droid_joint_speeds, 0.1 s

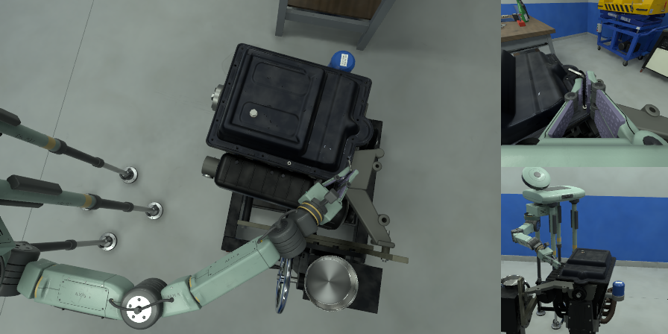R joints -38 93 -83 48 -68 30 -26, 513 831 1022, -14 93 -33, 99 15 0, 4. Torso joints 617. Camera 476 552 1885, -14 9 -99, 56 83 0

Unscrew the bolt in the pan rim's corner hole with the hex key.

[0.02, 0.58, -1.06, 0.43, -0.72, -0.67, 1.93, 1.00, 0.000]
